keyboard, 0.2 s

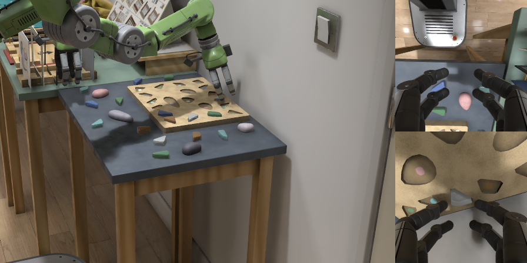R 102 713 1844, 34 94 2, -5 0 100, 41, tips 18 -28 146, 18 29 146, -18 21 145, -18 -21 145. L -363 677 1833, 1 100 1, -40 0 92, 39, tips 18 27 147, 18 -27 147, -18 -27 147, -18 27 147. Base. Camera 757, 1 42 91, 100 -2 0

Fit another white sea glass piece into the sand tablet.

R> a11 r17 s12 q1 j1 thumb 0 1 0 index 0 -2 0 middle 0 5 1 ring 0 -5 1
